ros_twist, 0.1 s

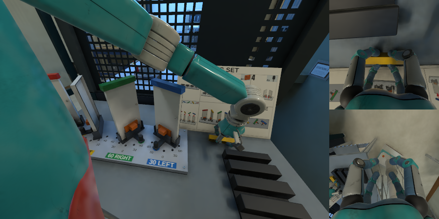R 344 -330 216, 0 0 -100, -98 21 1, 36, tips 0 -24 123, 25 0 123, 0 25 123, -25 0 123. L 523 136 12, 17 11 -98, -97 18 -15, 27, tips 0 20 122, 22 0 123, 0 -20 121, -20 0 122. Base. Head 49 34. Camera 134 66 375, 54 62 -57, 75 -66 0

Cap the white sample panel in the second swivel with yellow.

right_twist: {linear: {x: 0.000, y: 0.000, z: 0.000}, angular: {x: 0.00, y: 0.00, z: 0.00}}
right_gripper: {position: 0.037}
right_thumb: {thumb_x: 0.000, thumb_y: 0.000, thumb_z: 0.000}
right_index: {index_x: 0.000, index_y: 0.000, index_z: 0.000}
right_middle: {middle_x: 0.000, middle_y: 0.000, middle_z: 0.000}
right_ring: {ring_x: 0.000, ring_y: 0.000, ring_z: 0.000}
left_twist: {linear: {x: -0.001, y: -0.001, z: 0.065}, angular: {x: -0.03, y: 0.03, z: 0.00}}
left_gripper: {position: 0.012}
left_thumb: {thumb_x: 0.000, thumb_y: 0.000, thumb_z: 0.000}
left_index: {index_x: 0.000, index_y: 0.000, index_z: 0.000}
left_middle: {middle_x: 0.000, middle_y: 0.000, middle_z: 0.000}
left_ring: {ring_x: 0.000, ring_y: 0.000, ring_z: 0.000}
cmd_vel: {linear: {x: 0.000, y: 0.000}, angular: {z: 0.00}}
head: {pan: 0.00, tilt: 0.00}
